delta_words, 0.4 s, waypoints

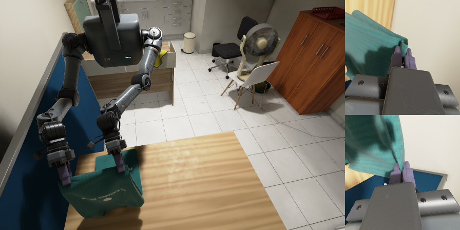R -412 670 244, 31 59 -75, 15 -80 -57, 7. L -208 672 296, 32 59 -75, 15 -81 -57, 9. Base. Camera 1838, 1 75 67, 100 -1 0

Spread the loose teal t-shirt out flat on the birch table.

R right 4 down 18 near 13 tipnear 2 tipright 1 close 3 L right 5 down 18 near 14 tipnear 2 tipright 1 close 3 B500500500
